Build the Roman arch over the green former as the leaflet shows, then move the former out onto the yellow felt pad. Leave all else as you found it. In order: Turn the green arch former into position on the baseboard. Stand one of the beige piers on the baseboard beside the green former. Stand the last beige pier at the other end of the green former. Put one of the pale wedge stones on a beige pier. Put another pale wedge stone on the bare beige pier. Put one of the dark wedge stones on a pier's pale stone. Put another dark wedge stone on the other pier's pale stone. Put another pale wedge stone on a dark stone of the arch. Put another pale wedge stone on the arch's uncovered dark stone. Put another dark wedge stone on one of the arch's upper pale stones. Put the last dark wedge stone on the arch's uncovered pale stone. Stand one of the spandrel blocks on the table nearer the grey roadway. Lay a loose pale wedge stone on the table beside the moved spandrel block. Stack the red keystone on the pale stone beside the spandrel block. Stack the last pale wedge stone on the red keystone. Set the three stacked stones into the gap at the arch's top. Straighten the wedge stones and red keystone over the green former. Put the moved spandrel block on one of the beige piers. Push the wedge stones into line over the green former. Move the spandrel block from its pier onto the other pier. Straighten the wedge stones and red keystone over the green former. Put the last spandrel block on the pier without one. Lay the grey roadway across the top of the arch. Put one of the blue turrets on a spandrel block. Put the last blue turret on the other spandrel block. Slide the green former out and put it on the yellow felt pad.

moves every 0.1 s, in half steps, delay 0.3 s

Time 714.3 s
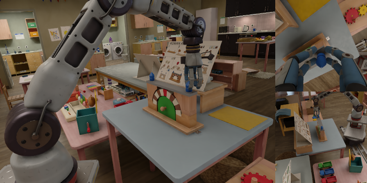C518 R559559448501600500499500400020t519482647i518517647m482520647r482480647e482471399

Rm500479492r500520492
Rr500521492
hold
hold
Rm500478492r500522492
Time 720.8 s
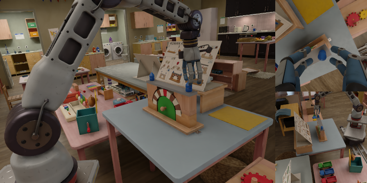C518 R557549448512599511504511401053t519465647i518534647m482534646r482466646e473463393

R407506530525482474500
R400520534523480473500
R400534534519480472500
R402546535515480471500
R407560532511482472500
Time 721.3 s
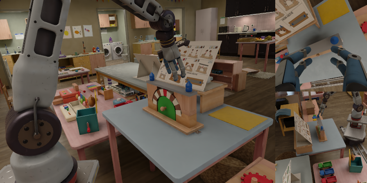C518 R536546456530588536523530407053t519465647i518534647m482535646r482465646e449451382

R418576529506484475500
R438590525501486475500
R464598516495492474500
R483602509492498472500
R496604505488500471500
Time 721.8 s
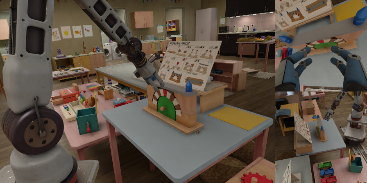C518 R515562464544576548544528415053t519465647i518534647m482535646r482465646e442449383

R508600509486498471500
R517584512487500473500
R521566515489500476500
R519544512493500483500
R515526511497500491500
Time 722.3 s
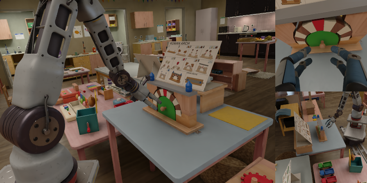C518 R516589466562567540550506413053t519465647i518534647m482535646r482465646e454460406

R511510505
R505504504
R502500501
hold
hold
